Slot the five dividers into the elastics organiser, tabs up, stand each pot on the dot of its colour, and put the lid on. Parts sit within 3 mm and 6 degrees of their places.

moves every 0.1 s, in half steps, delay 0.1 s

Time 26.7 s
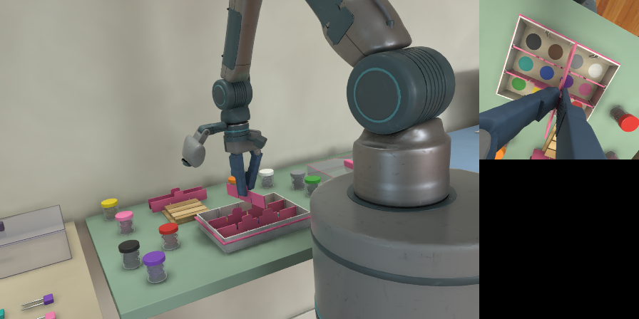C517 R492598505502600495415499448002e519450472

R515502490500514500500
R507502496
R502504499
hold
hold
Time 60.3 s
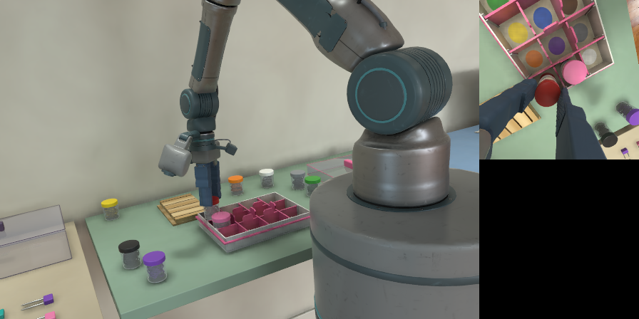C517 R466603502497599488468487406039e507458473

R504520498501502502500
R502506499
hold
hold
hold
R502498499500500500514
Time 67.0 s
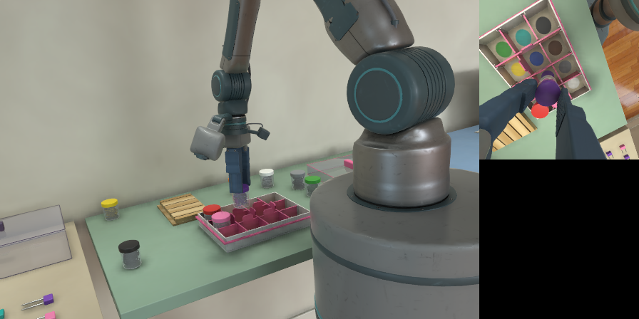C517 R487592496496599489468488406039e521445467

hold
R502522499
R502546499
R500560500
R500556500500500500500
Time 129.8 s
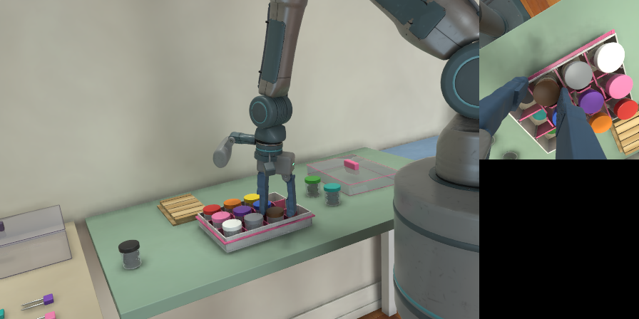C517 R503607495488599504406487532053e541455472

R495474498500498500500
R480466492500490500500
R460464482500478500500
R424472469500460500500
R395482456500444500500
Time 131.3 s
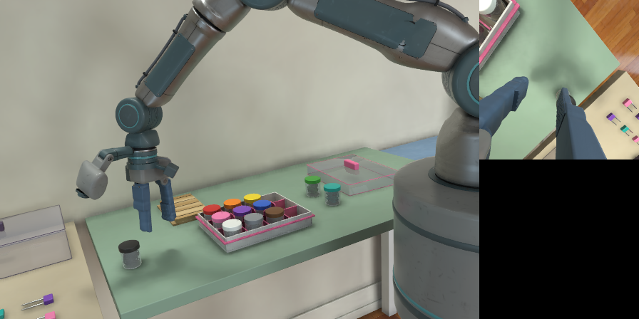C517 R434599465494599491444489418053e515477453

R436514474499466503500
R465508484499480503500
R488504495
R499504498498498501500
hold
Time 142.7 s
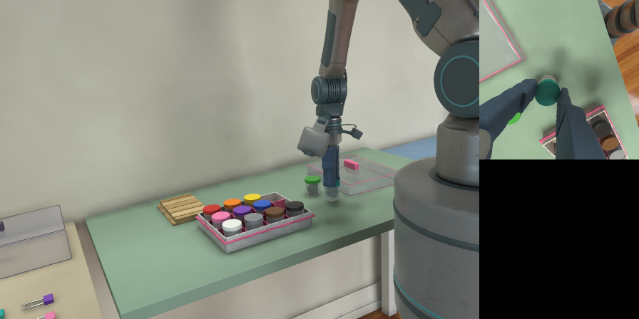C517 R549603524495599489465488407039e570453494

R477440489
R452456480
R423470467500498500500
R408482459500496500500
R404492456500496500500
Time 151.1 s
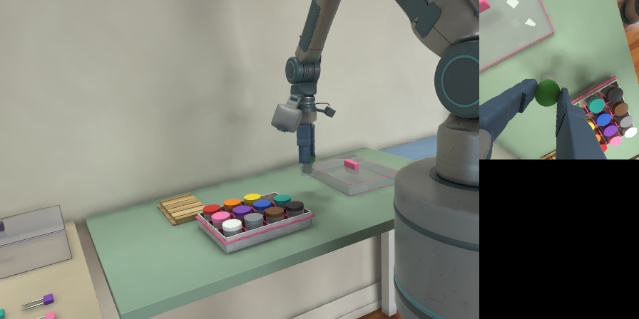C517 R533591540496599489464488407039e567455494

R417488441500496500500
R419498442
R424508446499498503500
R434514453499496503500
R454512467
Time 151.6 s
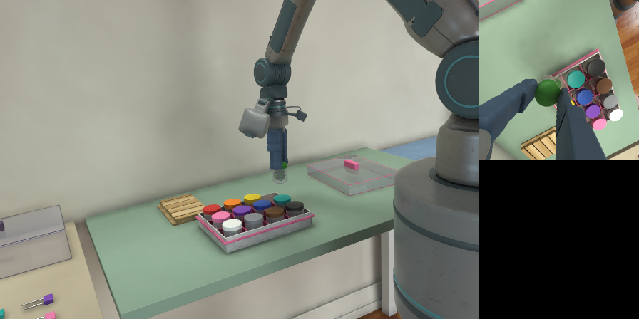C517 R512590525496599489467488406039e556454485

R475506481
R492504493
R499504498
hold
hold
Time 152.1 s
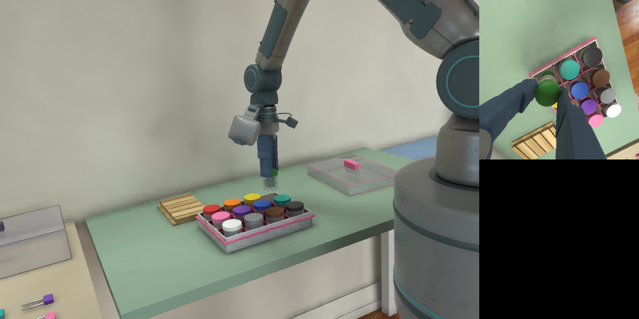C517 R506593522496599488468488406039e551455484

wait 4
R504498500
hold
hold
hold
R499520498
R499544498
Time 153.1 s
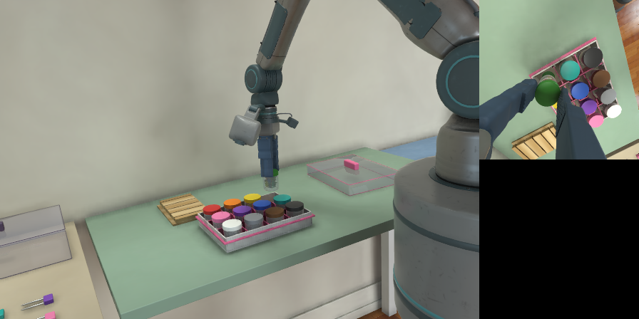C517 R507593522496599488468488406039e551456484

R498558501
R500556500
R504540498
R503520496
R502506499
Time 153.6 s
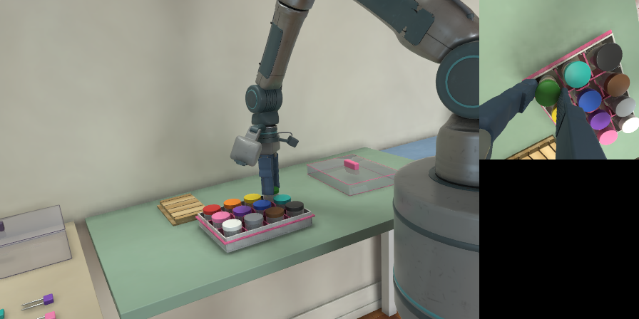C517 R506606522496599488468488406039e547464490

R502500499
hold
hold
R502498499500500500514
hold
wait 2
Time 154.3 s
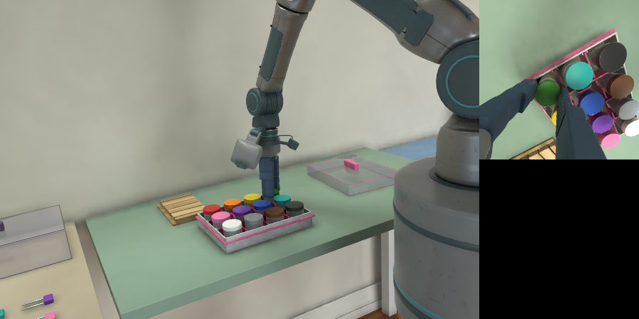C517 R506608522496599488468488406041e546465490

hold
hold
R501490497
R500478496
R510466502500504500500
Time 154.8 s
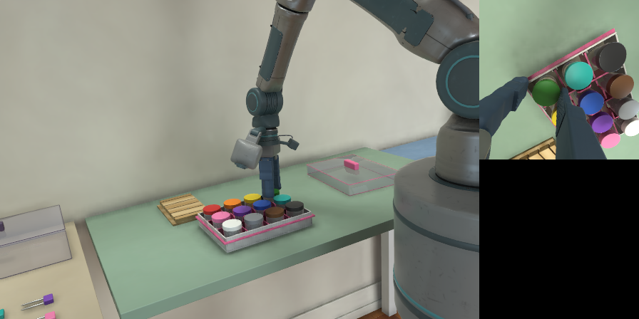C517 R506607522496599488468488406053e546464490

R526456516502508499500
R550460537502518499500
R574472559504528498500
R591484570504534498500
R598492574505534497500
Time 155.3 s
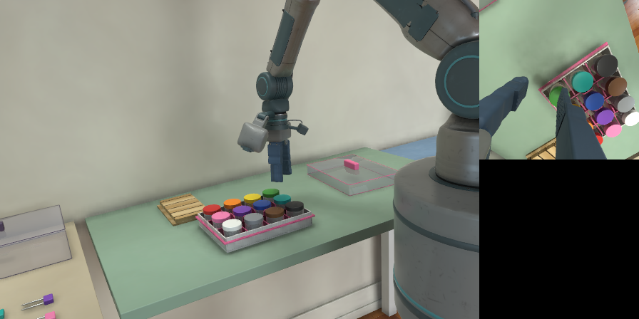C517 R516598530495599491456489411053e555458490

R598498574504536496500
R596498575504536496500
R596498575504534496500
R597498572504534496500
R597498572504536496500
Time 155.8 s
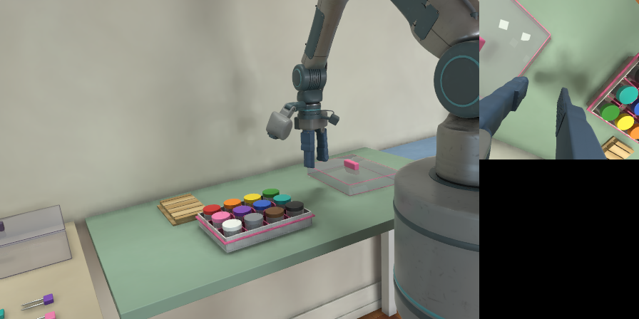C517 R542597551495600495429493430053e570459499

R595498573504536494500
R591504570504534494500
R584514565504530494500
R565516550504524496500
R540510531503516496500
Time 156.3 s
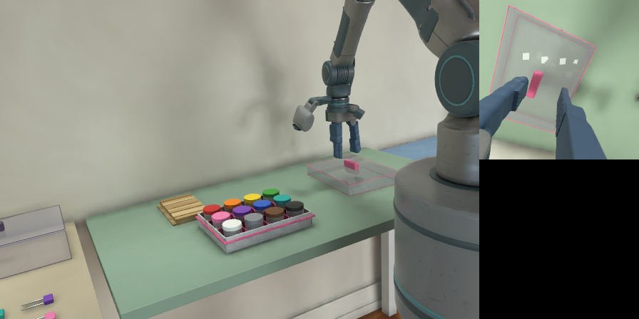C517 R567599571498600499410498456053e583464508

R518504513
R504504504502502499500
hold
R499500498
hold
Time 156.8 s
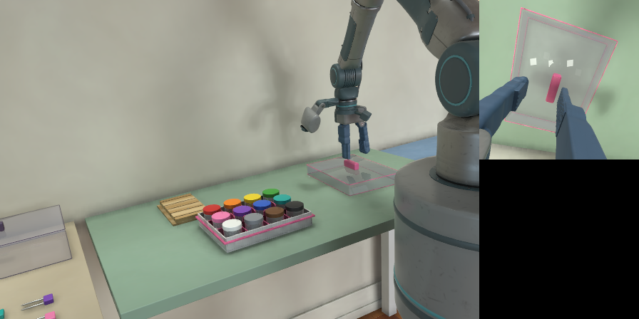C517 R572602576499600500407499463053e586467511

hold
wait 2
R497498495
hold
hold
R499496498
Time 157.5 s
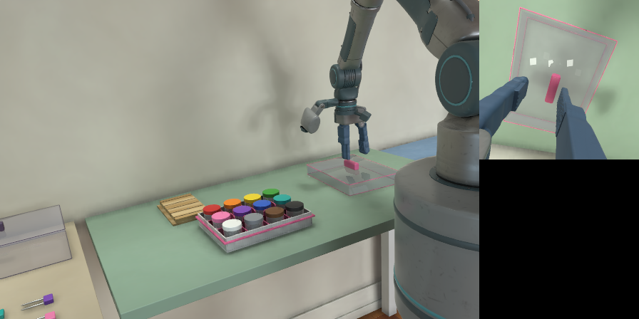C517 R572602575500600500407500463053e585467511

hold
R499498498500500500475
R499510498
R502524499502502499500
R502532499
R499530498
R502522499500500500500
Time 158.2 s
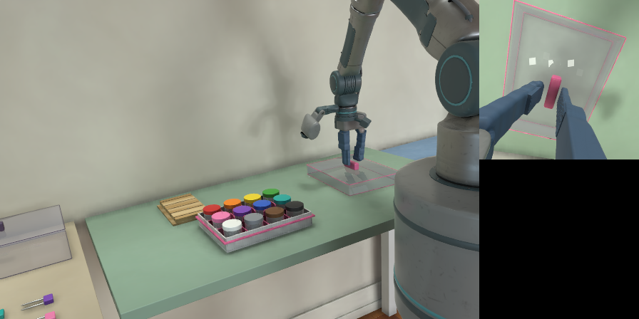C517 R572607576500600500407500464028e585470513

R506510499
R506502499
hold
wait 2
R499496498500500500472
hold
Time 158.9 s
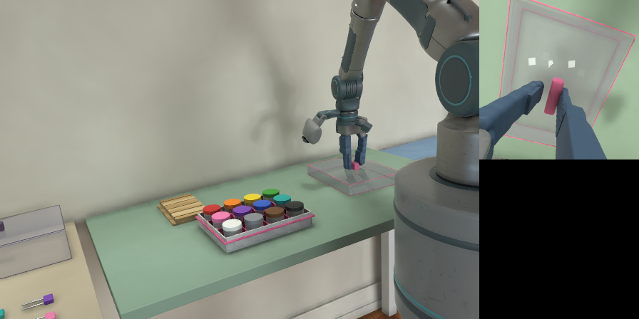C517 R573610576500600500407500464028e585473515

hold
hold
hold
hold
R499492498
R499480498
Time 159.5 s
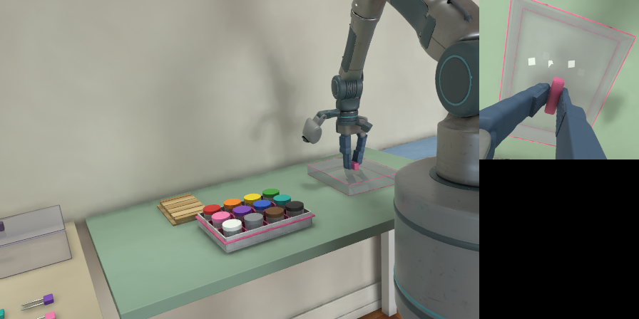C517 R573610576500600500407499464017e585473515

R498460496
R498440496
R491430491500504500500
R478432479500512500500
R455444460500524500500
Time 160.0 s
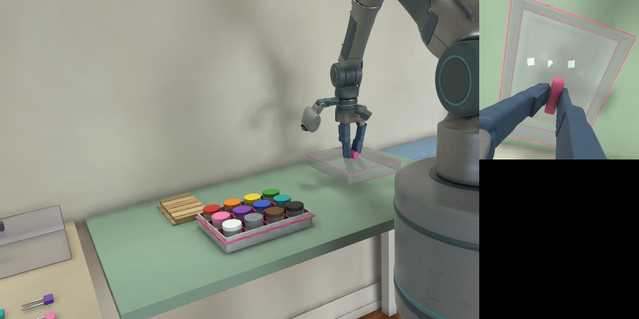C517 R572599575500600500406500465017e586466510

R431460438500536500500
R416476426500542500500
R412488423500544500500
R412496423498546501500
R414498422498546501500
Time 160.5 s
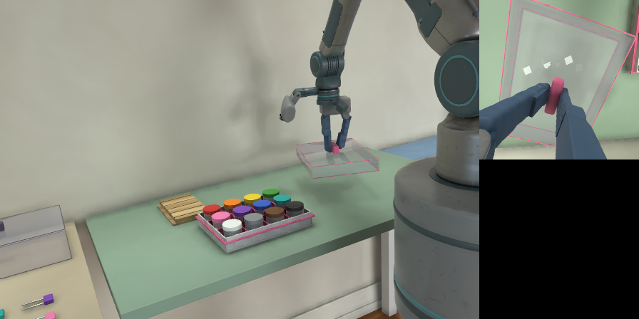C517 R554590560500600501400500498017e576455498

R413496425500546500500
R412496423501546502500
R414498422499544503500
R415498424499544503500
R413496425498546501500
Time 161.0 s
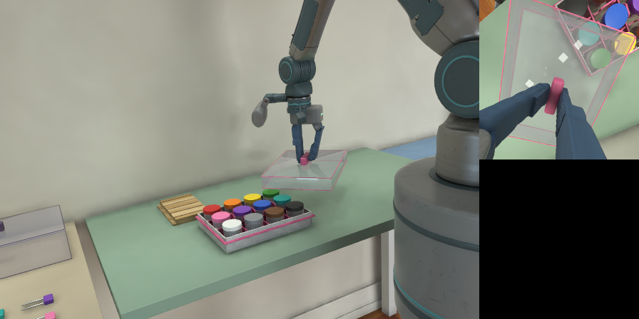C517 R531590539500600501409500541017e563451488

R413496425500546500500
R415498424500546500500
R415498424499546503500
R417502428499544503500
R424510433499540503500
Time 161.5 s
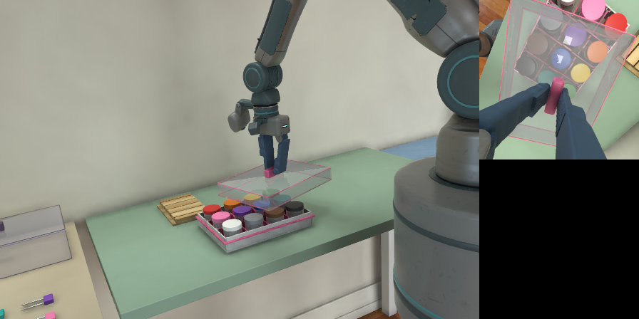C517 R507590518501600500435500576017e551451477

R442514446498532501500
R466510468498520501500
R484506486499510503500
R496504496
R502500499500500500500
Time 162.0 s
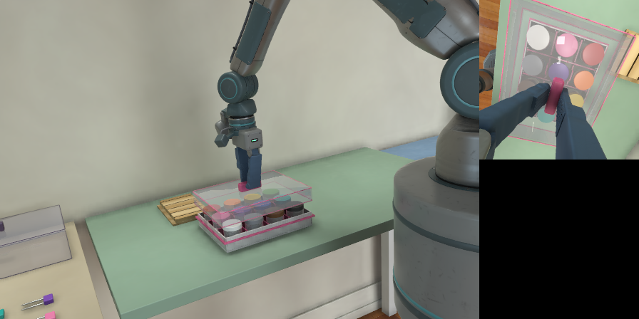C517 R494594506500600500456500590017e542454472

R502498499
hold
hold
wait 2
R504496500
R505496502
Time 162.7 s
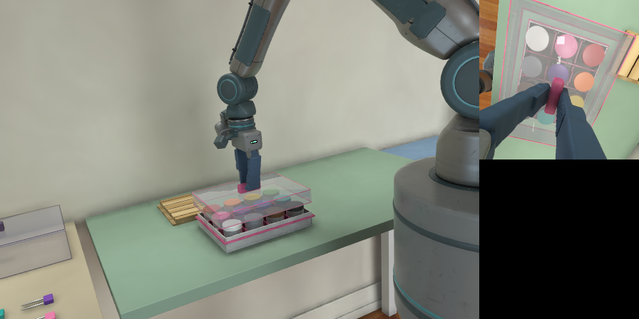C517 R493594505500600500456500590017e542454472

R505496502
hold
hold
R504508500
R506520499501500502500
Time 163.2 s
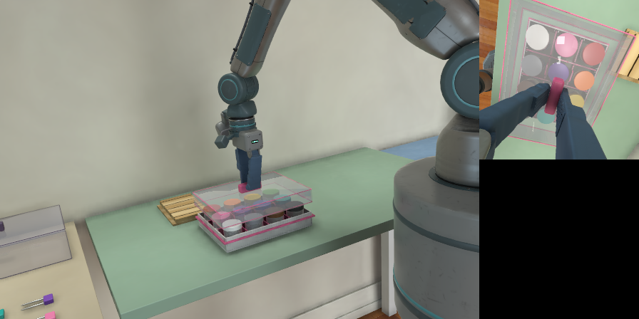C517 R494595506500600500456500590017e542454472

R504526498
R504522498
R502518499
R502514499
R502510499
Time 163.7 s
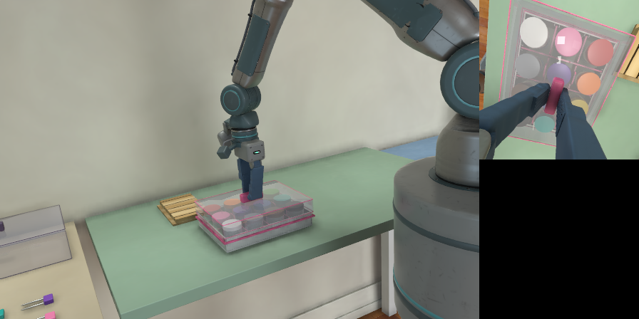C517 R494601506500600500456500590017e539458474

R502506499
hold
hold
R504500500499500503533
hold
hold
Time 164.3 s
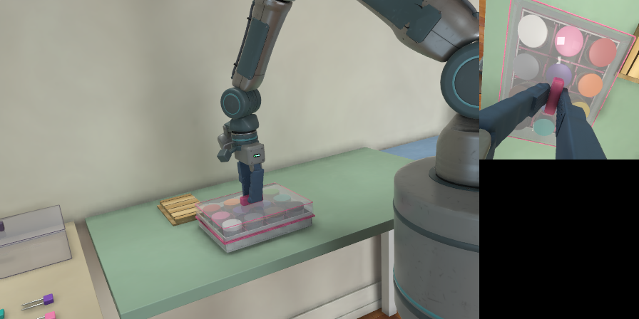C517 R494603506499600500455500590017e538459475

R502498499500500500500
hold
hold
R502494499
R501486502
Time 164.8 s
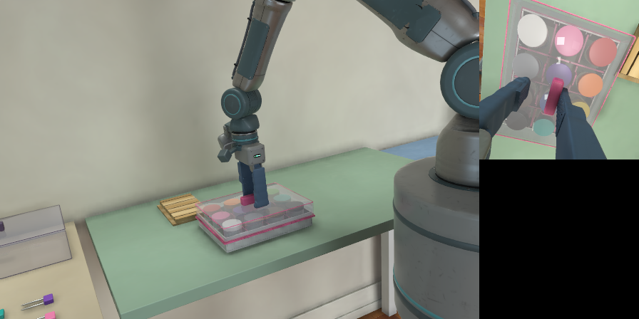C517 R494603506499600500455500590050e538459475

R500464504
R502436504
R503414501
R504402498
R502402499
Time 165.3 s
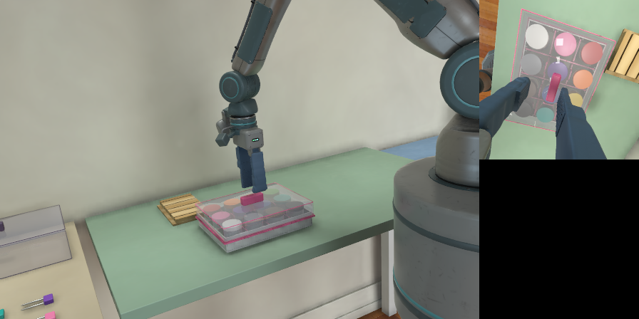C517 R494591506499600500455499590050e544452471

R502410499
R502426499
R502448499
R503468501
hold
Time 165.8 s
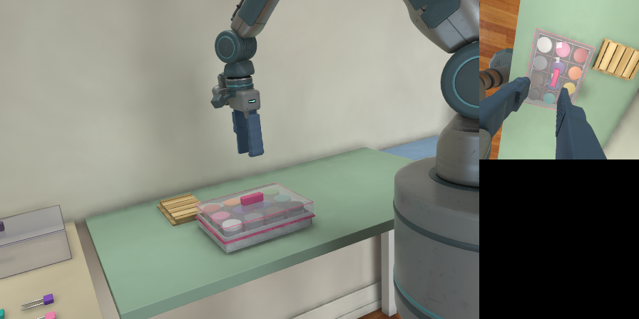C517 R494570506499600500455499590050e553443464

hold
R502498499
hold
hold
hold
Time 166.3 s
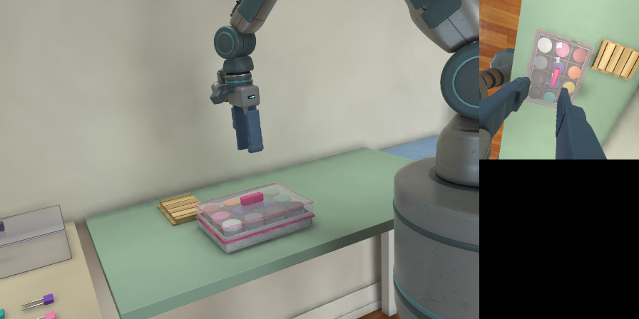C517 R494568506499600500455500590050e554442464

hold
hold
hold
hold
hold
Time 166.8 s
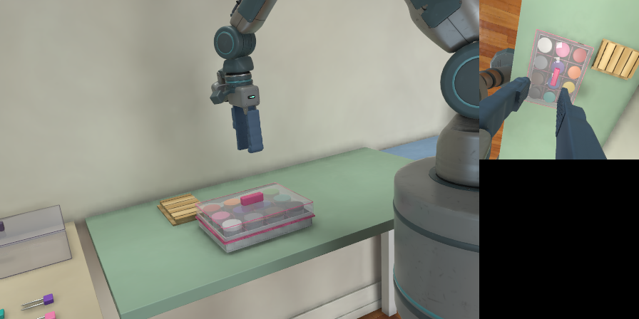C517 R494568506499600500455500590050e554442464

done
